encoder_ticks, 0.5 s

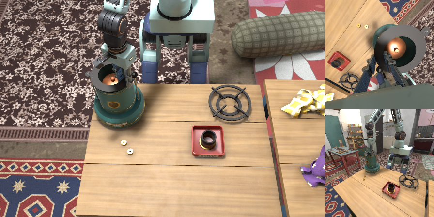R joints 35 17 11 119 -5 44 9, 394 -178 250, -1 -1 -100, -49 -87 1, 28. Torso joints 388. Base. Camera 1042 11 1134, -51 -4 -86, -4 100 -3
2450,2242,2174,3402,1986,2553,2146,28,388,0,0,2048

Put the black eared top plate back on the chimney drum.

2441,2247,2170,3404,1975,2548,2165,1,388,0,0,2048
